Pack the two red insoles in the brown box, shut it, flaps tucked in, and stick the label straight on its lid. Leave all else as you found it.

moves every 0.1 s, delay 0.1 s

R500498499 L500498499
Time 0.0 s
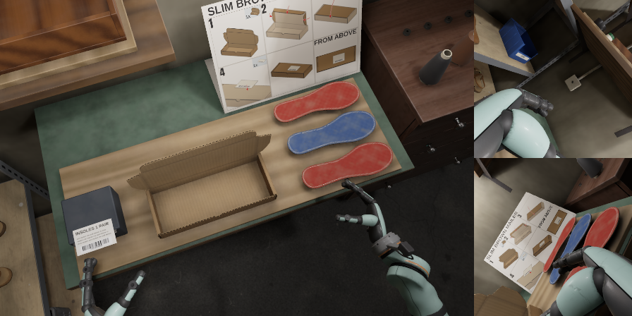C567 R560716313409487540535530589080t513490603i518589604m503590605e618728207 L449663270521492597593473477080t513510603i518411604m503411605e404667181

R500495499 L501495498e501493499
R501488498e499494500 L502487497e503481496
R501481498501500500500e498489500 L502481497e504471493
R501481498e498487501 L501481498e505470493
R500486499e498490501 L499487499e504478494
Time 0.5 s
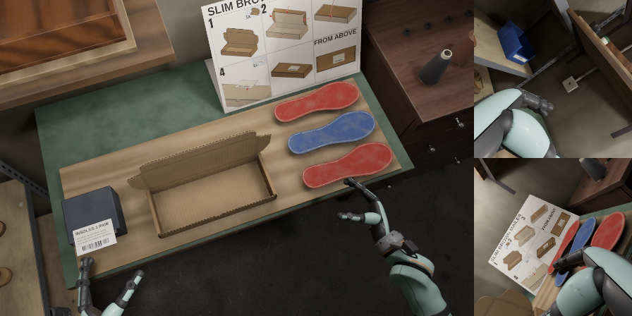C567 R560709313409486540535529589080t513490603i518589604m503590605e618724207 L450656269521491597593473477080t513510603i518411604m503411605e406656179

R500494500499500500500 L498495500e502489497
Le500497499
R499500500 L499500500
hold
hold
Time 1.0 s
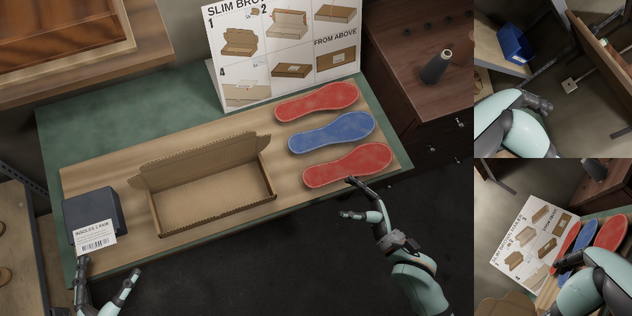C567 R560708313409487540535530589080t513490603i518589604m503590605e617724208 L449656270521492597593472477080t513510603i518411604m503411605e406654178

B500500499
B502497491
B506491476
B510484461
B514479448
